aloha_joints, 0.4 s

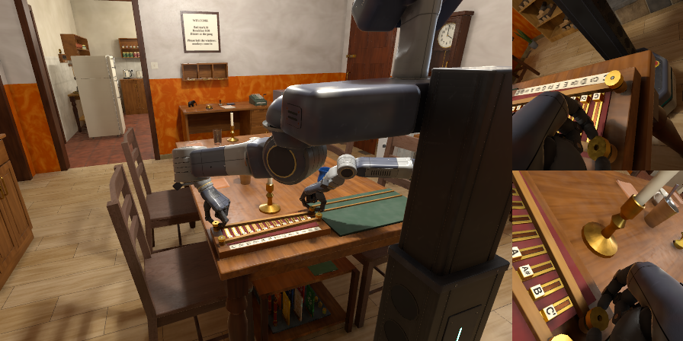R joints 49 53 -102 101 31 -55 34, 470 -73 810, 1 0 -100, 87 50 1, 11, tips 17 28 107, 17 64 108, 7 44 63, -10 41 56, -22 41 52. L joints 35 75 -103 36 113 -100 -144, 492 305 811, 0 0 -100, 81 58 0, 12, tips 18 -28 108, 17 -64 109, 7 -44 64, -10 -41 57, -22 -41 51. Torso joints 574. Base. Camera -413 464 1375, 88 -30 -36, -33 -94 -1
[0.603, 1.307, -1.791, 0.621, 1.980, -1.746, -2.511, 0.12, 0.018, -0.028, 0.108, 0.017, -0.064, 0.109, 0.007, -0.044, 0.064, -0.010, -0.041, 0.057, -0.022, -0.041, 0.051, 0.847, 0.927, -1.775, 1.767, 0.547, -0.962, 0.602, 0.12, 0.017, 0.028, 0.107, 0.017, 0.064, 0.108, 0.007, 0.044, 0.063, -0.010, 0.041, 0.056, -0.022, 0.041, 0.052, 0.574, 0.000, 0.000, 0.000]

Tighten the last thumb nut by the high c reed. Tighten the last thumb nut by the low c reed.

[0.824, 1.288, -1.766, 0.820, 2.098, -1.493, -2.031, 0.22, 0.017, -0.020, 0.107, 0.017, -0.071, 0.107, 0.007, -0.043, 0.069, -0.010, -0.041, 0.061, -0.022, -0.040, 0.055, 0.792, 1.161, -1.836, 1.587, 1.322, -0.709, -0.293, 0.21, 0.016, 0.022, 0.107, 0.016, 0.071, 0.107, 0.007, 0.043, 0.069, -0.010, 0.040, 0.058, -0.022, 0.041, 0.055, 0.574, 0.000, 0.000, 0.000]
